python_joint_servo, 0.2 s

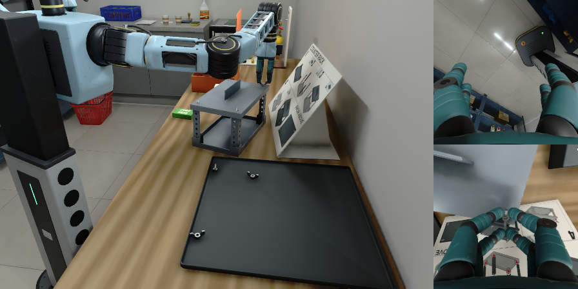R joints 71 70 -53 76 -101 107 166, 481 -502 1042, 0 1 -100, 96 27 0, 5, tips 19 -10 132, 19 11 131, -19 7 131, -19 -9 130. L joints 153 74 -116 127 -55 107 -64, 312 269 1173, 0 0 -100, -48 -88 0, 112, tips 19 66 131, 19 -66 131, -19 -66 131, -19 66 131. Torso joints 714. Base. Camera -597 -903 1404, 76 42 -49, 49 -87 0
right.servo_j([1.243, 1.219, -0.925, 1.322, -1.765, 1.866, 2.903])
right.gripper.move(0.005)
right.move_thumb(0.019, -0.010, 0.132)
right.move_index(0.019, 0.011, 0.131)
right.move_middle(-0.019, 0.007, 0.131)
right.move_ring(-0.019, -0.009, 0.130)
left.servo_j([2.670, 1.283, -2.021, 2.223, -0.962, 1.875, -1.109])
left.gripper.move(0.112)
left.move_thumb(0.019, 0.066, 0.131)
left.move_index(0.019, -0.066, 0.131)
left.move_middle(-0.019, -0.066, 0.131)
left.move_ring(-0.019, 0.066, 0.131)
torso.move(0.714)
base.move(0.000, 0.000, 0.000)

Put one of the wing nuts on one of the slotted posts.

right.servo_j([1.281, 1.203, -0.930, 1.303, -1.772, 1.897, 2.506])
right.gripper.move(0.018)
right.move_thumb(0.019, -0.017, 0.131)
right.move_index(0.019, 0.017, 0.131)
right.move_middle(-0.019, 0.016, 0.130)
right.move_ring(-0.019, -0.016, 0.130)
